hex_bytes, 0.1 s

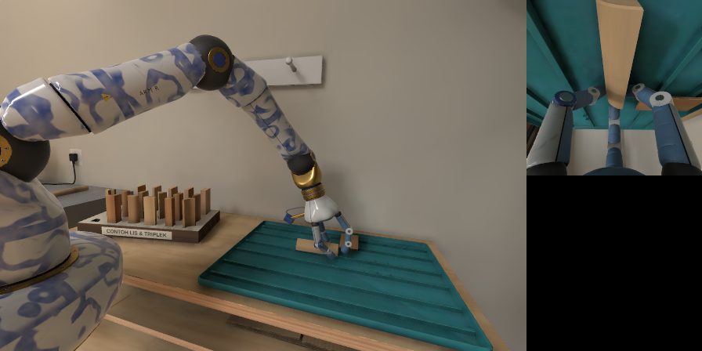R 198 290 650, 39 91 -12, 69 -20 69, 26, tips 0 -21 146, 18 11 147, -17 10 146. Base. Camera 314, 0 15 99, 100 -3 0

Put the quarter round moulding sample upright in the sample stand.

800800800800800800EED80080F80080080080080C7FD7FF800800800
